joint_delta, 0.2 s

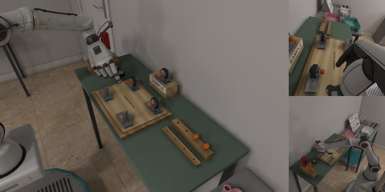R joints -28 25 86 -72 104 118, 647 110 107, 35 -10 -93, -29 -96 -1, 40, tips 21 24 176, 21 110 178, 8 62 105, -14 58 91, -31 56 82. Torso joints 356. Base. Camera 321 -718 665, 39 68 -62, 85 -52 -3

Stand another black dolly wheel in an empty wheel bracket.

R522541417576586474500t500500500i500499500m500500500r500499502l501500501 B500500500
